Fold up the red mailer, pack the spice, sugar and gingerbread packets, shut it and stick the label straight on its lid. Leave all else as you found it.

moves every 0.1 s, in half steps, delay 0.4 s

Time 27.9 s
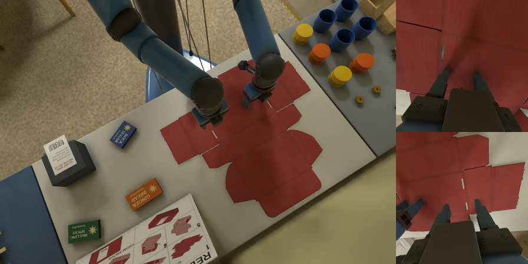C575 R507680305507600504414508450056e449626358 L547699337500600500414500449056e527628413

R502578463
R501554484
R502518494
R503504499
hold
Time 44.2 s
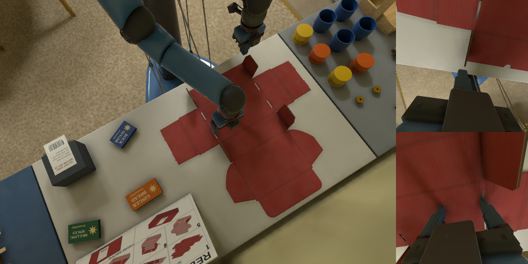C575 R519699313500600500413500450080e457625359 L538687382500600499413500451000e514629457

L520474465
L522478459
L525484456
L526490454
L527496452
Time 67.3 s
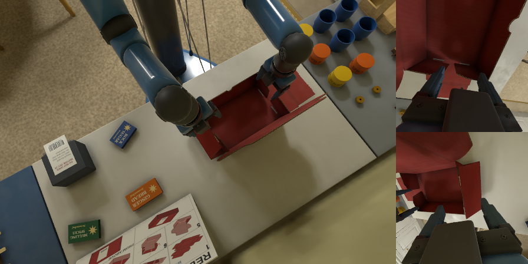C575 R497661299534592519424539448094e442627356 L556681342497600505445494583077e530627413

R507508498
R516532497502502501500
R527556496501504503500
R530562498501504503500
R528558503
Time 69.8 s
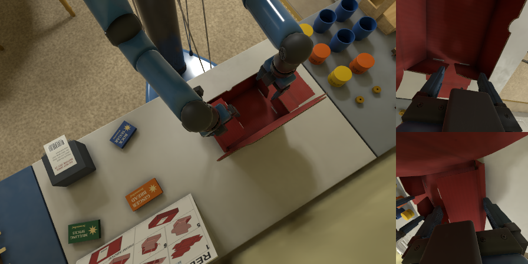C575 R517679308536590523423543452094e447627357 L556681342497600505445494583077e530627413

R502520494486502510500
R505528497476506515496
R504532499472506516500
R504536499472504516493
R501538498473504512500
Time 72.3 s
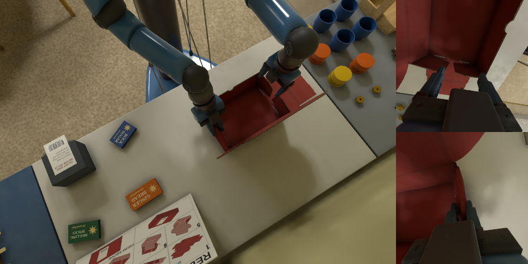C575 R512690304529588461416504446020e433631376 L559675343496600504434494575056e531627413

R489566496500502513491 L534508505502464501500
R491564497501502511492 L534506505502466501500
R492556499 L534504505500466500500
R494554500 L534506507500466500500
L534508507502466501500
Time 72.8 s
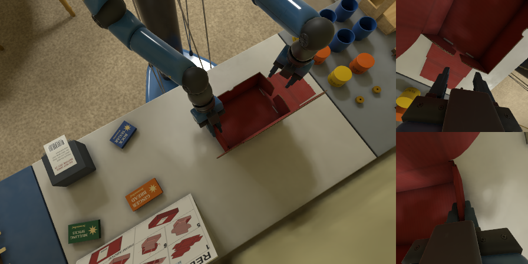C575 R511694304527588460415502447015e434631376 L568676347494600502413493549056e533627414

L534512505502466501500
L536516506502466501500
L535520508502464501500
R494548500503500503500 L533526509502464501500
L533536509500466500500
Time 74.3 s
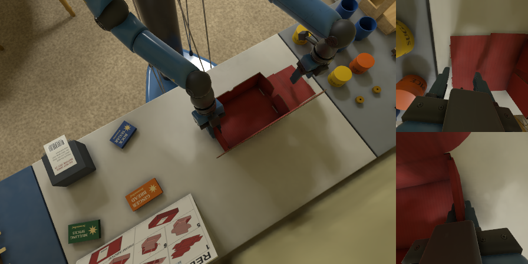C575 R511697304524590463416501446017e435631375 L592696358493600496409492459056e541626416

hold
R496534494
L501502496
hold
hold
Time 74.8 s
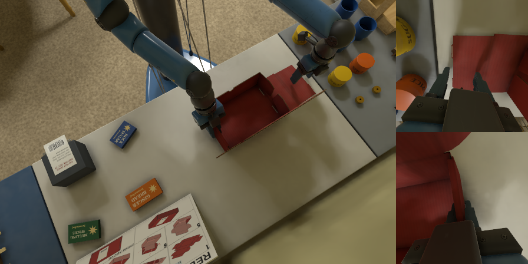C575 R511697304524590463416501446017e436631375 L592696358493600497409492459056e541626416

R496524494492502497500
R496514494492502497492
R496514494
hold
hold
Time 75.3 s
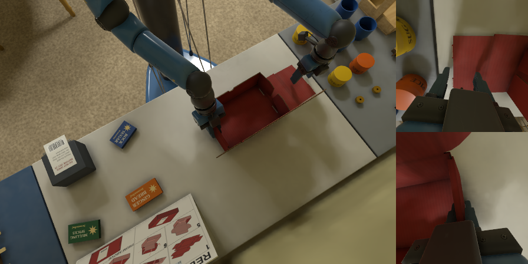C575 R511697304524590463416501446017e435631375 L592696358493600497409492459056e541626416

hold
hold
hold
R496524499496502499495
R496532499496502499504
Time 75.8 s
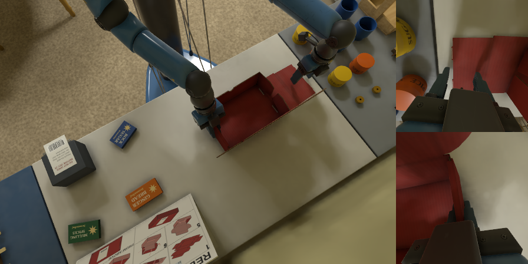C575 R511696304524589462415500447013e435631375 L592696358493600497409492459056e541626416

R497540497
R495546496
hold
R494546498
hold
hold
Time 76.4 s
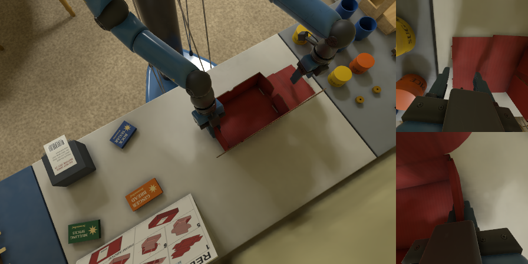C575 R511696304524589462415500447013e436631375 L591695358493600497409492459056e541626416

hold
hold
hold
hold
hold
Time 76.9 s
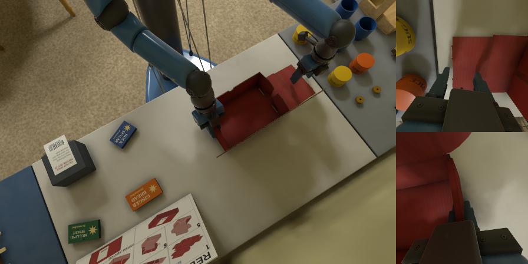C575 R511696304524589461415500447013e435631375 L591695358493600497409492459056e541626416

hold
hold
hold
hold
hold
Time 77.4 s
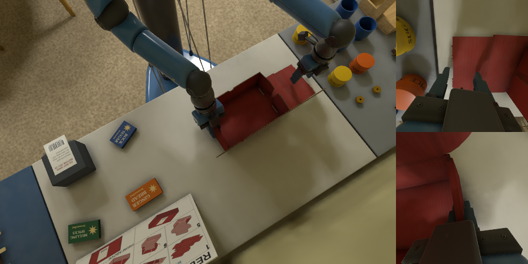C575 R511696304524589461415500447013e435631375 L591695358493600497409492459056e541626416

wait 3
R496536499 L505522491
R498530499 L506536489
R498528499 L501526490
L495510490
L490510486
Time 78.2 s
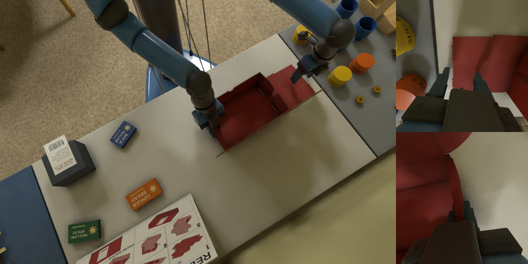C575 R511696304524589461415500447013e435631375 L592696358493600497409492459056e541626416

L486508485
L489508488
L492504491
L492494491493502502500
L492480491487502500500
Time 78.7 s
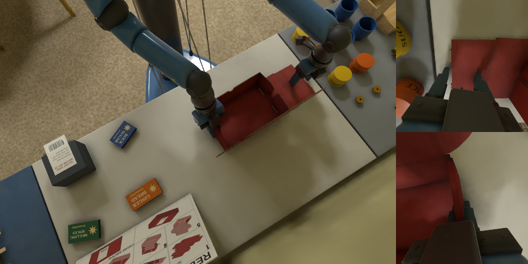C575 R511696304524589461415500447013e435631375 L591699357495600497409494458057e541626415

L489470490480502496500
L485462489475500492500
L482458485479490493500
L479456480486480497500
L477452475494474500500
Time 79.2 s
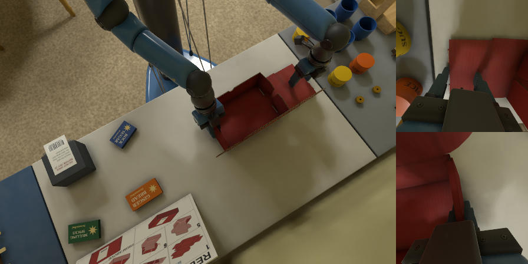C575 R511696304524589461415500447013e435631375 L590695356498599489409494459057e537628420

L473450472499474502500
L466452470499484504500
L460454470499494502500
L454458468
L451464465499500502481
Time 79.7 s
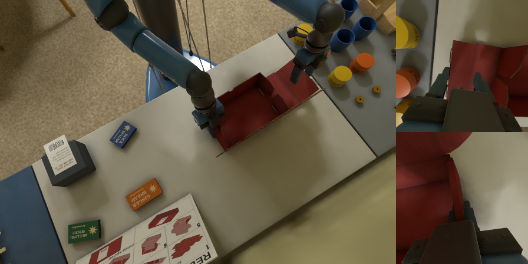C575 R511696304524589461415500447013e435631375 L586683352507598479417494445056e531630425

L448474461499502502500
L444484460499504502500
L440496459499506502500
L438504458499508502500
L438508458499508502500
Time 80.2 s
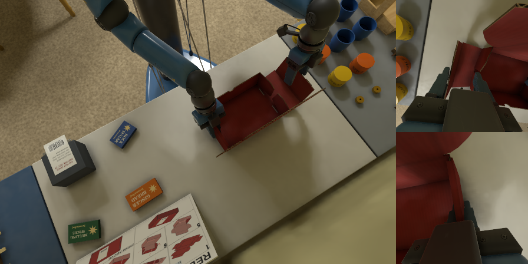C575 R511696304524589461415500447013e435631375 L574670344507598479420493441056e529629423

L440512459499508502500
L445518463500506500500
L452524467500504500500
L461532472
L472538478
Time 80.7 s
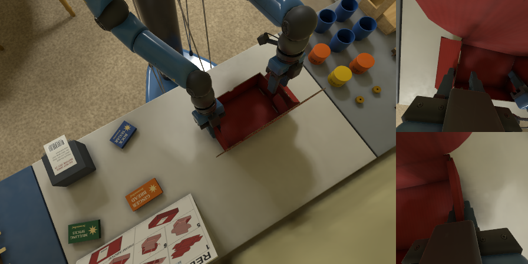C575 R511696304524589461415500447013e435631375 L555670333505598478416493447037e527629419

L485526487
hold
hold
hold
L503514497501500503500
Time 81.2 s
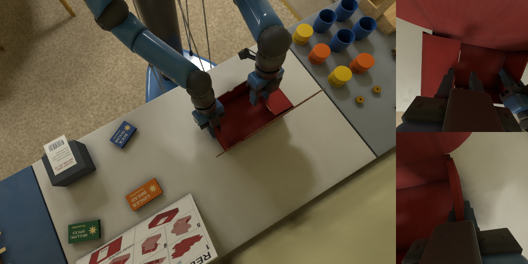C575 R511696304524589461415500447013e435631375 L545677327505597478415493448037e525629417

L503526499
L503528499
L504528499
L504528499
L506526500
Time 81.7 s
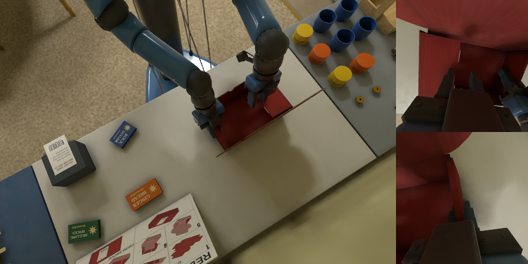C575 R511696304524589461415500447013e435631375 L545679327504598478415492448037e525629417

L506524500
L506524500
L504524499
L504526499
L508524501
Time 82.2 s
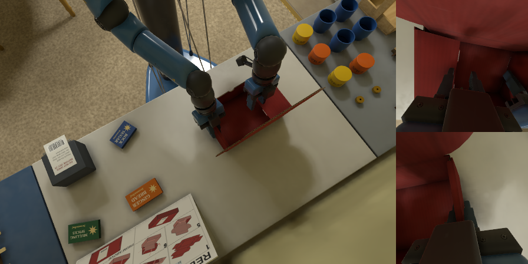C575 R511696304524589462415500447013e435631375 L546684327504598478415492448037e525629417

L510520501
L515520505
L520518509
L522516510499498491500
L523514508494496481463
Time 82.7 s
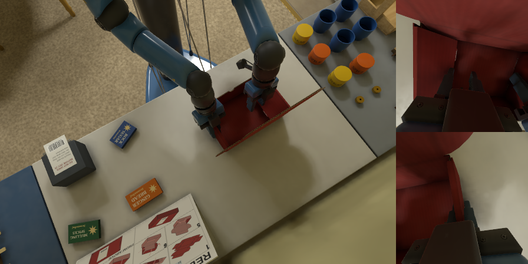C575 R511696304524589462415500447013e435631375 L547690328504598479415492448037e526629418

L519508506489496477500
L516504508485498476500
L515504507485500476500
L513504504486502478500
L508504501490500486500
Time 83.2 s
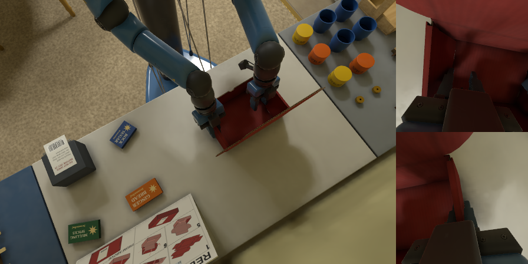C575 R511696304524589462415500447013e435631375 L552694331513596475415498447037e524630423

hold
L503502497
hold
hold
L508502501503500499500
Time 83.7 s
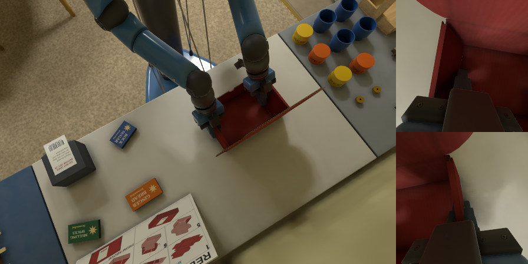C575 R511696304524589462415500447013e435631375 L554694332530588463416507447000e522631431

L517502506503502497500
L521504507503502497500
R498528499496500499500 L519504506503500497500
L519502506504500495500
L522502510504500495500
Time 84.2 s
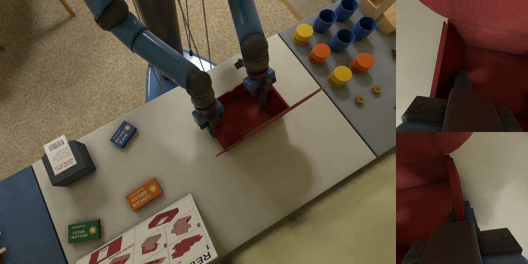C575 R511696304524589462415500447013e435631375 L556694333531588464415508447000e522631431

L524504510504500495500
L524504510504500495500
L517504506
hold
L511512504
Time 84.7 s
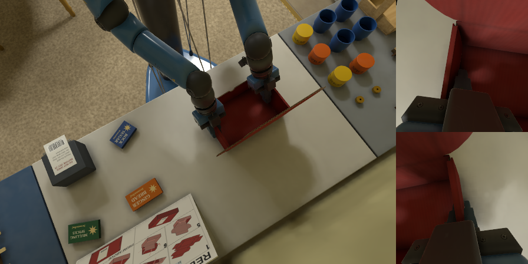C575 R511696304524589462415500447013e435631375 L559694336533588466416512448000e522631432

L511520504
L513528504
L513534504
L513538506
L513540506503500499500
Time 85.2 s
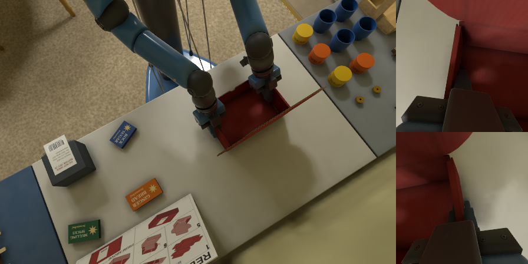C575 R512696304524589462415500447013e436631374 L560695336534588466416512448000e522631432

L513540506
hold
hold
hold
hold
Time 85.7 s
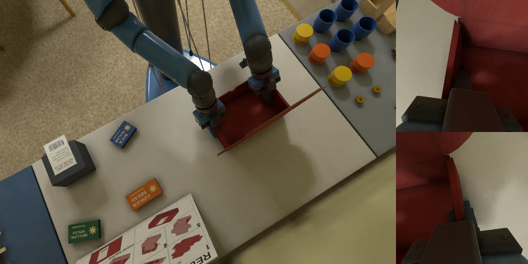C575 R512696304524589462415500447013e436631374 L560697336535588466416513448000e522631431

L511536506
hold
hold
hold
hold
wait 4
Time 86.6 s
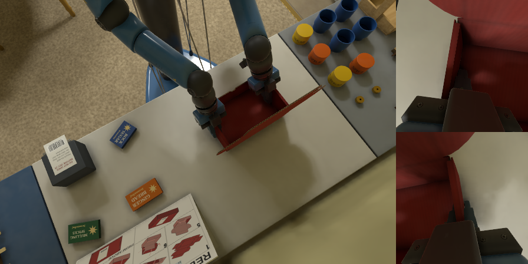C575 R512697304524589462415500447013e436631374 L560697336535588467416514448000e522631431

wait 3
R492524497496500499522 L503512499
R492520497 L496488494
R494516498 L491460491497498501500
R496510499 L486434491496500505500
R496504499 L484418497498500512500
R498498499 L492412504499500516540
R501482503 L509418516501506515500
R504462506 L530432531504512512500
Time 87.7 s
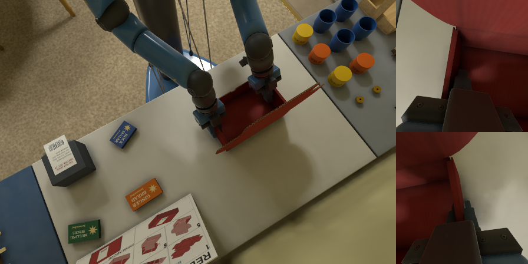C575 R512696304524589462415500447030e435631375 L558689335532589467415511448000e522631432

R502438507500500500500 L554460546507520504500
R497420508505500504500 L573486558509528499500
R494412506506498506500 L580498563512530496500
R491418503506492506540 L580500563512530496500
R486446497508480509540 L581500561510530495500
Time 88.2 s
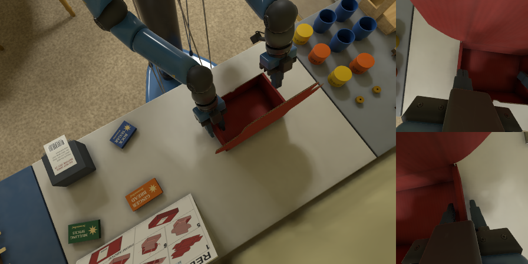C575 R512685306524589462415500447035e434631376 L566669343518593467409504459022e522631433

R482476492504468512540 L583500561511530493500
R481494487503464511534 L583498561513530494500
R483500488503464511500 L583498561513530494500
R483502488503464511500 L582500563513530494500
R481502487503466511500 L582498563513530494500
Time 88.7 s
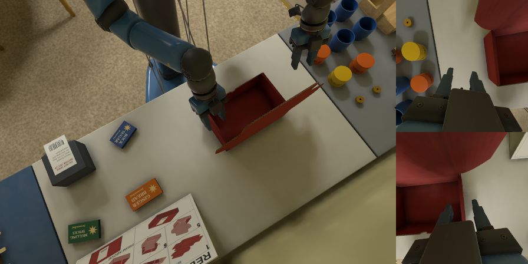C575 R508670306522593470424497435060e435631374 L586668359514595472402510485040e525631433

R479504487503466511500 L583498561510530495500
R480504489503464511500 L583498561510530495500
R480502489503464511500 L582498563513530494500
R481502487503466509500 L577498560513528494500
R479504487503466509500 L547498537508516496500
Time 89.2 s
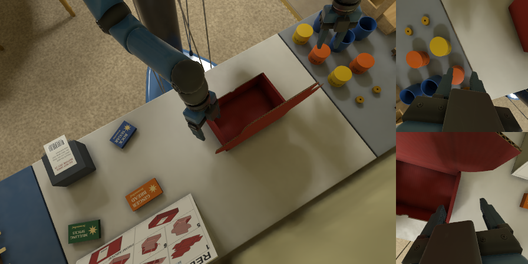C575 R503671302521596481455492411079e437630371 L611668378511597478403515518040e535629429

R477504486503464511500 L515498511
R477502486503464511500
R475502485503466511500
R474502483503466511500
R473502480503464511500
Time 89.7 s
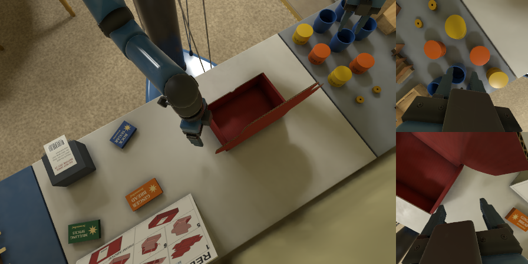C575 R497671298516598490489492401079e439630367 L624667389510598483407516534040e545627427

R472504478503464511500
R467504474503466511500 L500500500500502500500
R457504465504466512500
R448504453504468512500
R437506437503484509500
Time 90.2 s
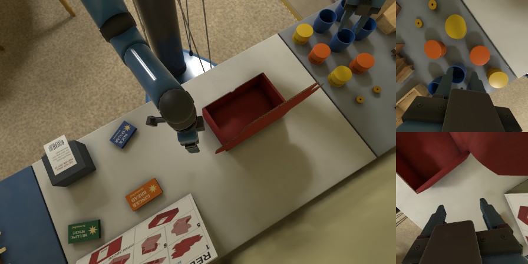C575 R490672293508600497524495403079e442628361 L624667388511598483408516534040e545627427

R431508424500502506500
R428508419499516504500
R427508416499526502500
R429506417499528502500
R435506423497526501500
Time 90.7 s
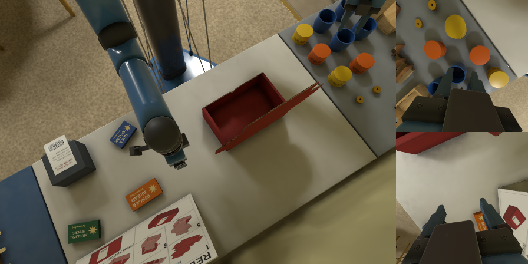C575 R473674276500600500538500407079e443625350 L624667388511598483408516535040e545627427

R459504453498516499500
R486500485
hold
hold
hold
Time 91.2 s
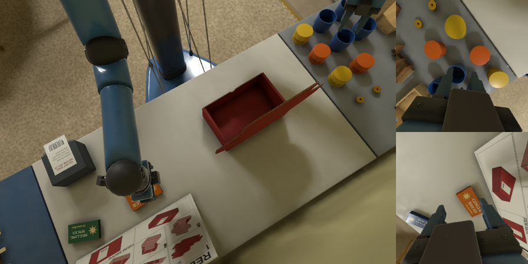C575 R458676258500600501519501402079e440619336 L624667388511598483408516535040e545627427

hold
R501500503 L499498502
R501498504 L498498506
L498498506
hold
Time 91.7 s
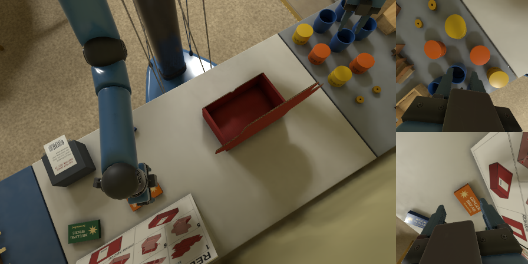C575 R458676258500600500519500402079e440619336 L624667388511598483408516535040e545627427

hold
hold
hold
B500494501
B500482501
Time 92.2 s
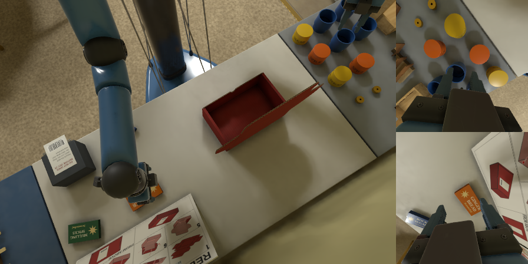C575 R458675259500600500519500402079e440620336 L624667389511598483408516535040e545627428

B500470500
B500461500
B500454500
B501448500
B501445500
B500445501
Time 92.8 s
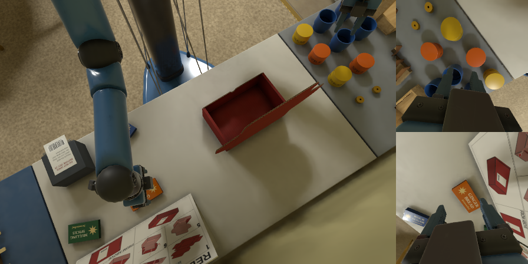C575 R452675254499600500519500402079e430620330 L617667385510598483408516535040e535627421

B500448501
B501453500
B500459500
B500468500
B500479500
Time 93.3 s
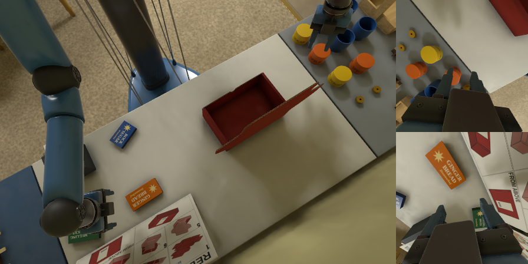C575 R426676237500600500519500402079e405620314 L591667368511598483408516535040e510627405

B500491500
hold
hold
hold
R498500499
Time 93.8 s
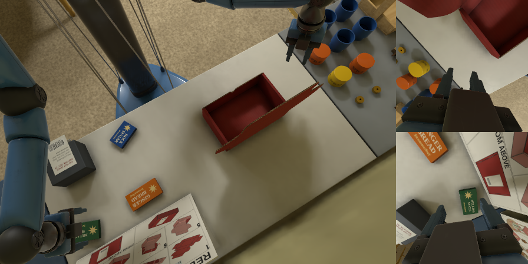C575 R410676227500600500519500402079e392620305 L575666358511598483408516535040e497627397

hold
hold
hold
hold
R486508491
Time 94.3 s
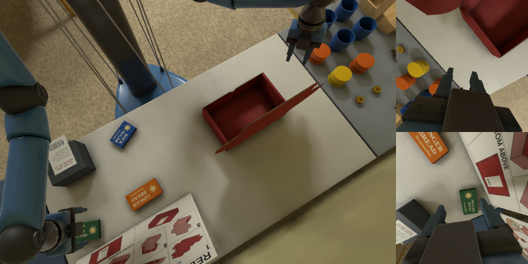C575 R411675228500600500519500402079e393620306 L577667359511598483408516535040e498627397

R468518477500502500500
R459522471
R461524472500502500500
R477542482
R494560494
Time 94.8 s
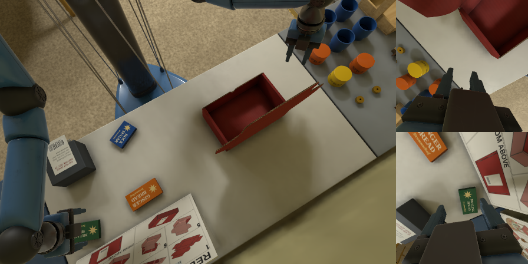C575 R409677226500600500519500402079e392619304 L577667359510598483408516535040e498627397

R501562503
R503554503
R502546501
R500538500
R498522499
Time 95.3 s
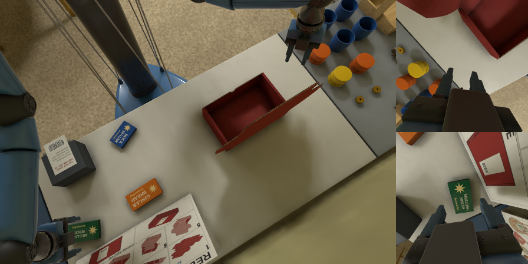C575 R402689221500600501517501402079e390616299 L576667359511598483408516535040e498627397

hold
hold
R501498503498500499465
hold
R500500500500500500500
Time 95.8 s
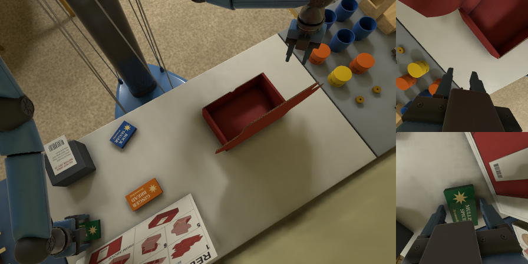C575 R403699221500600500517500402079e391614296 L576667359511598483408516535040e498627397

hold
hold
hold
R500494500
R500466500
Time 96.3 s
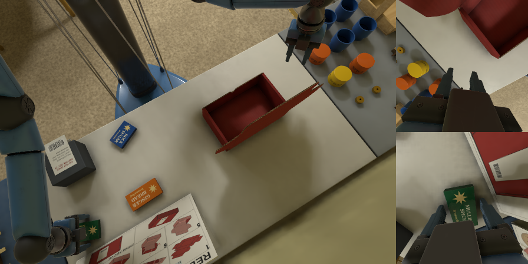C575 R403699222500600500517500402067e391614297 L577667359511598483408516535040e498627397

R500434500
R499412502
R499408502
R499442502
R500480500
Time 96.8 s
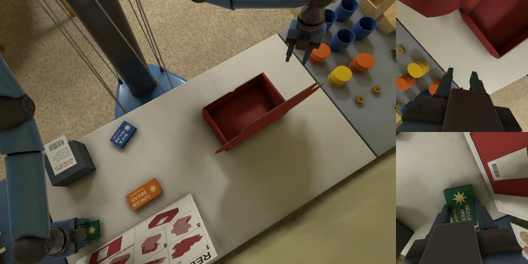C575 R403691221500600499517499402056e390616299 L577667359511598483408516535040e498627397

hold
hold
hold
hold
R498496499
